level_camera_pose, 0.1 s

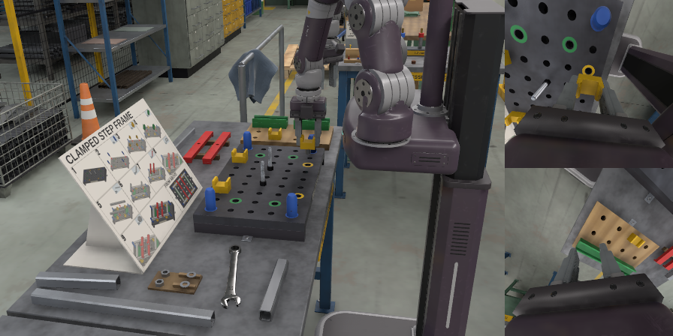R 228 464 1714, 0 100 0, -87 0 -49, 40. L 139 541 1401, 0 100 -1, 98 -1 -21, 41. Base. Camera 643, -1 40 91, 100 3 0
R557616679500600500413500451040 L535635600500600499598499479041 B500500500

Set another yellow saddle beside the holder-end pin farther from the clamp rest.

R557616678500600500413500451040 L534640600500600500598500478032
